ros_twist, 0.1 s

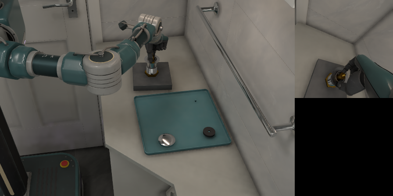R 571 66 117, -1 -1 -100, 43 90 -1, 13, tips 14 28 124, 15 66 125, 6 45 63, -10 43 56, -22 41 51. Base. Camera 378 -1001 879, 12 73 -67, 99 -15 1

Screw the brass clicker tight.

twist: {linear: {x: 0.000, y: 0.001, z: 0.003}, angular: {x: 0.00, y: -0.04, z: 1.56}}
gripper: {position: 0.012}
thumb: {thumb_x: 0.000, thumb_y: 0.000, thumb_z: 0.000}
index: {index_x: 0.000, index_y: 0.000, index_z: 0.000}
middle: {middle_x: 0.000, middle_y: 0.000, middle_z: 0.000}
ring: {ring_x: 0.000, ring_y: 0.000, ring_z: 0.000}
little: {little_x: 0.000, little_y: 0.000, little_z: 0.000}
cmd_vel: {linear: {x: 0.000, y: 0.000}, angular: {z: 0.00}}
